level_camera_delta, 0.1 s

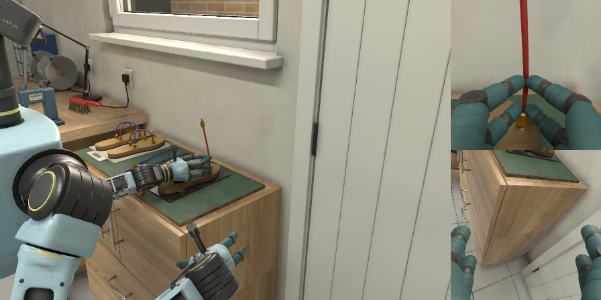R -35 528 690, -4 48 88, 89 -38 25, 112, tips 19 -66 131, 19 66 131, -19 66 131, -19 -66 131. L -67 517 1180, 85 0 52, 52 -3 -85, 0, tips 19 8 132, 19 -8 132, -19 -11 134, -19 6 133. Base. Camera 599, 0 37 93, 100 1 0

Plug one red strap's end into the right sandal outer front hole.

R501500501500500500500r500500500 L500515502499500502500t500461468i500551445m500552444r500450443 B500500500
